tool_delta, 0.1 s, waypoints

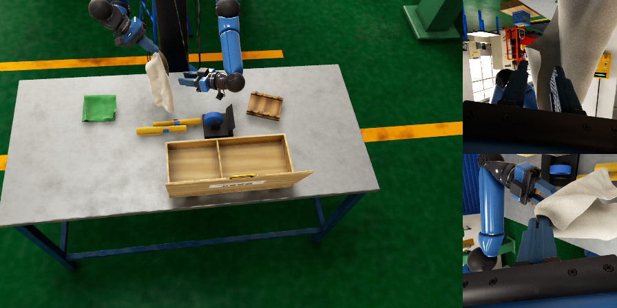R -197 1086 1013, 74 67 -11, -67 68 -30, 2. L -93 1236 1011, -87 36 33, -41 -18 -89, 33. Base. Camera 2312, 7 88 48, 100 -8 0

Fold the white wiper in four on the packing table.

R501500500500500500498 L500500500500500500500 B500499500
